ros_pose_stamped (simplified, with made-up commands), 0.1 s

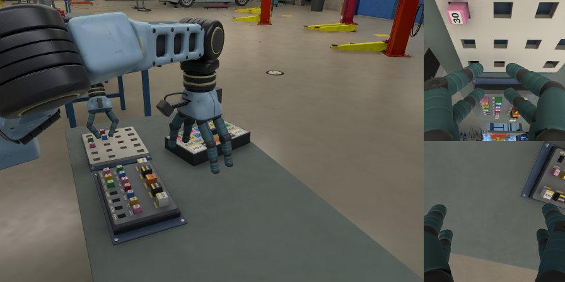R 332 -396 274, 0 0 -100, 0 100 0, 112, tips 19 -66 131, 19 66 131, -19 66 131, -19 -66 131. L 402 198 71, -15 -43 -89, 95 -31 -1, 26, tips 19 21 131, 19 -21 131, -19 -21 131, -19 21 131. Base. Camera -57 -840 599, 61 64 -46, 73 -68 2
right_pose: {position: {x: 0.3320, y: -0.3960, z: 0.2739}, orientation: {x: 0.000, y: -1.000, z: -0.001, w: 0.001}}
right_gripper: {position: 0.1117}
right_thumb: {thumb_x: 0.0186, thumb_y: -0.0658, thumb_z: 0.1312}
right_index: {index_x: 0.0186, index_y: 0.0657, index_z: 0.1312}
right_middle: {middle_x: -0.0186, middle_y: 0.0657, middle_z: 0.1312}
right_ring: {ring_x: -0.0186, ring_y: -0.0657, ring_z: 0.1312}
left_pose: {position: {x: 0.4016, y: 0.1983, z: 0.0710}, orientation: {x: 0.787, y: 0.571, z: -0.193, w: 0.136}}
left_gripper: {position: 0.0260}
left_thumb: {thumb_x: 0.0190, thumb_y: 0.0211, thumb_z: 0.1307}
left_index: {index_x: 0.0186, index_y: -0.0211, index_z: 0.1310}
left_middle: {middle_x: -0.0186, middle_y: -0.0210, middle_z: 0.1308}
left_ring: {ring_x: -0.0186, ring_y: 0.0211, ring_z: 0.1310}
base: {forward: 0.0000, left: 0.0000, turn_left: 0.000}

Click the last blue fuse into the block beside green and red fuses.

right_pose: {position: {x: 0.3321, y: -0.3960, z: 0.2738}, orientation: {x: 0.000, y: -1.000, z: 0.000, w: 0.001}}
left_pose: {position: {x: 0.4259, y: 0.2540, z: 0.0615}, orientation: {x: 0.788, y: 0.570, z: -0.189, w: 0.137}}
left_gripper: {position: 0.0258}
left_thumb: {thumb_x: 0.0190, thumb_y: 0.0207, thumb_z: 0.1308}
left_index: {index_x: 0.0186, index_y: -0.0205, index_z: 0.1306}
left_middle: {middle_x: -0.0186, middle_y: -0.0206, middle_z: 0.1307}
left_ring: {ring_x: -0.0186, ring_y: 0.0209, ring_z: 0.1309}
base: {forward: 0.0001, left: -0.0001, turn_left: 0.000}
